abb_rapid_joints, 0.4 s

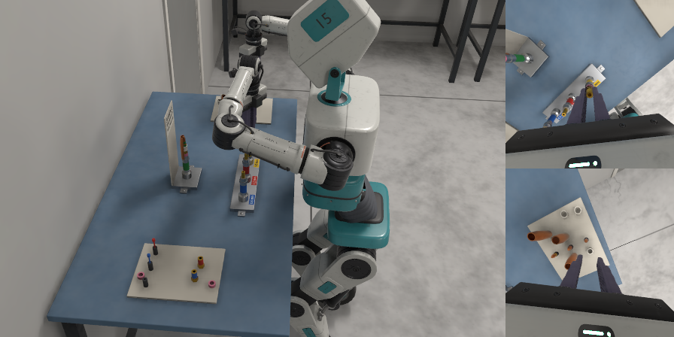R joints 125 80 -115 88 -84 100 -146, 410 -525 960, 0 0 -100, -45 -89 0, 36. L joints 101 -4 -79 89 -79 100 -116, 347 -94 990, 0 0 -100, -51 -86 0, 15. Torso joints 306. Base. Camera 78 1370 2008, 13 -77 -62, -98 -18 1
T_ROB_R: MoveAbsJ [125.0,79.6,-114.8,87.8,-84.3,99.9,-145.7], vmax, fine, tool0;
T_ROB_R: g_MoveTo 35.7;
T_ROB_L: MoveAbsJ [100.9,-3.7,-79.1,89.0,-79.0,100.0,-115.7], vmax, fine, tool0;
T_ROB_L: g_MoveTo 15.3;
Set_torso [305.6];
Set_base [0.0,0.0,0.0];

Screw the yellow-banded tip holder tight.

T_ROB_L: MoveAbsJ [99.5,-4.0,-77.7,89.1,-80.7,101.5,-147.0], vmax, fine, tool0;
T_ROB_L: g_MoveTo 30.3;
Set_base [0.2,0.0,0.0];
